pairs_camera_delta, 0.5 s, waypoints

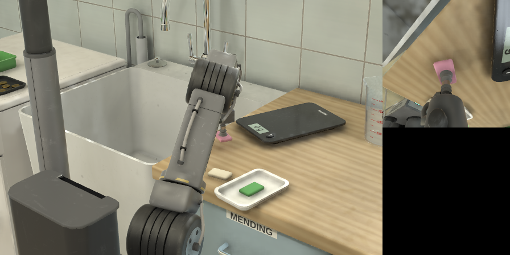R 87 23 1743, 2 91 42, 92 -18 34, 0. Camera 789, -2 -91 -42

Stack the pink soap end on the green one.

position x=+37 y=+47 z=-159 rotation rx=+0.5 ry=+31.7 rz=+15.0
